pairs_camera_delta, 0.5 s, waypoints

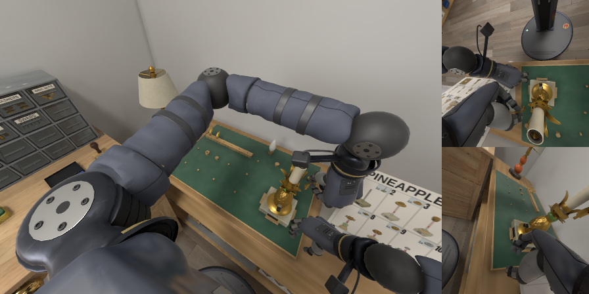R 246 290 477, 0 70 71, -43 -64 63, 30, tips 15 24 125, 24 69 125, 6 69 125, -10 40 67, -21 39 60. L 252 102 423, 9 7 99, -17 -98 9, 0, tips 15 -36 125, 16 -54 125, 6 -43 72, -10 -41 64, -22 -39 58. Base. Camera 611, 0 -70 -71

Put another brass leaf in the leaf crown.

R: position x=+0 y=+0 z=-1 grip=-1 thumb thumb_x=-1 thumb_y=+0 thumb_z=+0 index index_x=+0 index_y=-1 index_z=+0 middle middle_x=+0 middle_y=-1 middle_z=+0 ring ring_x=+0 ring_y=+0 ring_z=+0 little little_x=+0 little_y=+0 little_z=+0 | L: position x=+0 y=+1 z=+4 rotation rx=-0.1 ry=+0.0 rz=-0.1 thumb thumb_x=+0 thumb_y=-2 thumb_z=-1 index index_x=+0 index_y=+1 index_z=-1 middle middle_x=+0 middle_y=+0 middle_z=+0 ring ring_x=+0 ring_y=+1 ring_z=+1 little little_x=+0 little_y=+0 little_z=+0 | base forward=+0 left=+0 turn_left=+0.0
